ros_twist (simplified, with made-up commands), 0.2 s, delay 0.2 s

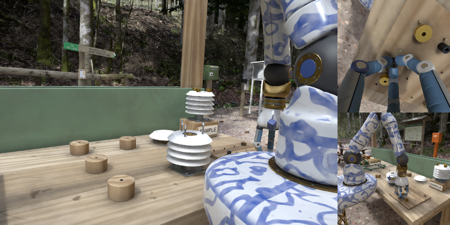R 290 -230 29, 0 -1 -100, 100 0 0, 7, tips 0 -11 146, 10 5 147, -10 5 147. Camera -109 438 266, 80 -57 -16, -58 -82 4

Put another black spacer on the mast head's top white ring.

twist: {linear: {x: 0.041, y: 0.073, z: 0.138}, angular: {x: 0.00, y: 0.00, z: 0.35}}
gripper: {position: 0.000}
thumb: {thumb_x: 0.000, thumb_y: 0.000, thumb_z: 0.000}
index: {index_x: 0.000, index_y: 0.000, index_z: 0.000}
middle: {middle_x: 0.000, middle_y: 0.000, middle_z: 0.000}
